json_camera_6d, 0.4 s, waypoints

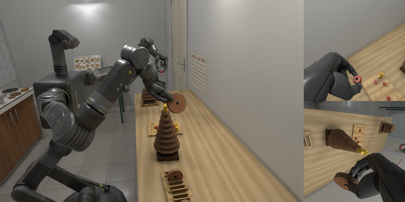R 66 -9 742, 82 53 19, -32 16 93, 8, tips 15 34 124, 24 58 125, 6 57 125, -10 42 56, -22 42 51. L 63 -199 1255, -2 100 -6, -98 -1 18, 8, tips 15 -30 124, 15 -62 125, 7 -44 67, -10 -42 60, -22 -41 54. Base. Camera 628, -6 -93 -35
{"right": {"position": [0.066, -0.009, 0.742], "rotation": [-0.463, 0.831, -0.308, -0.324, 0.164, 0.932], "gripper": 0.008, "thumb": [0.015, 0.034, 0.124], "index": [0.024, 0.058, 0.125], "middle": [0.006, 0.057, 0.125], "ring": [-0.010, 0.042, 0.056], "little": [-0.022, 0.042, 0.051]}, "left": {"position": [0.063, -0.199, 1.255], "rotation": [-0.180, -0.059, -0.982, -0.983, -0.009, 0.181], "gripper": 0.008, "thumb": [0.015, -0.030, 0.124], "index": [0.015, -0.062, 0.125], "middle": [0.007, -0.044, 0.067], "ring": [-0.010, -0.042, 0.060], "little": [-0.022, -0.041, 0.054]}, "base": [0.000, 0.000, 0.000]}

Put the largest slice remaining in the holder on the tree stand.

{"right": {"position": [0.061, -0.052, 0.841], "rotation": [-0.139, 0.795, -0.591, -0.300, 0.535, 0.790], "gripper": 0.000, "thumb": [0.017, 0.055, 0.116], "index": [0.022, 0.049, 0.121], "middle": [0.005, 0.046, 0.120], "ring": [-0.011, 0.042, 0.057], "little": [-0.021, 0.041, 0.051]}, "left": {"position": [0.064, -0.198, 1.256], "rotation": [-0.177, -0.058, -0.983, -0.984, -0.009, 0.178], "gripper": 0.000, "thumb": [0.015, -0.033, 0.123], "index": [0.015, -0.059, 0.124], "middle": [0.007, -0.044, 0.067], "ring": [-0.010, -0.041, 0.059], "little": [-0.021, -0.041, 0.053]}, "base": [0.000, 0.000, 0.000]}
